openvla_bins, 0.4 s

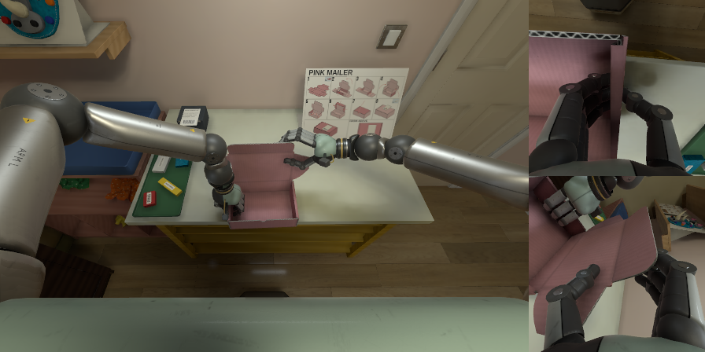R 71 -78 662, -95 1 31, -19 -81 -56, 53, tips 0 -35 145, 23 40 147, 0 36 146, -23 35 147. L -119 116 766, 2 56 83, -100 2 2, 3, tips 0 11 142, 23 -11 145, 0 -10 145, -23 -9 145. Base. Head 0 55. Camera 715, 0 -57 -82

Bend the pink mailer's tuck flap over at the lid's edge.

128 136 152 176 129 128 117 128 126 128 128 125 128 128 128 128 128 128 128 128 128 128 128 128 128 0 128 128 128 128 128 128 128 128 128 128 128 128 128 128 128 128 128
